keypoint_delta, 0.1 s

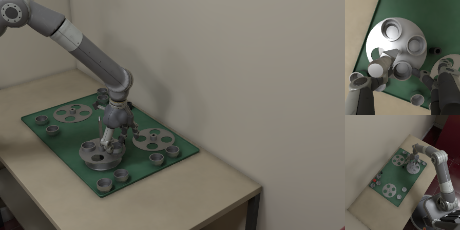R -210 908 1392, -11 99 9, 48 -3 88, 47, tips 0 -37 175, 30 102 174, 0 34 178, -30 96 176. Base. Camera 999, 0 49 87, 100 0 0

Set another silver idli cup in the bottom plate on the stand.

R499507500509501513495501487t500515496i500506496m500479494r500500500
